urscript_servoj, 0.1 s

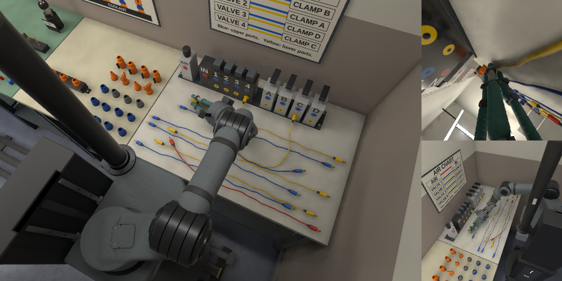R joints -28 -63 95 65 -57 -71 131, -63 571 21, -85 34 -39, 36 -15 -92, 23. Torso joints 876. Base. Camera 304 59 979, -22 35 -91, 90 43 -5
servoj([-0.4867, -1.1074, 1.6579, 1.1324, -0.9893, -1.2416, 2.2858])
rq_move(210)
set_torso([0.876])
set_base([0.000, 0.000, 0.0000])

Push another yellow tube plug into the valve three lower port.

servoj([-0.4951, -1.0971, 1.6735, 1.1202, -0.9883, -1.2440, 2.2860])
rq_move(255)
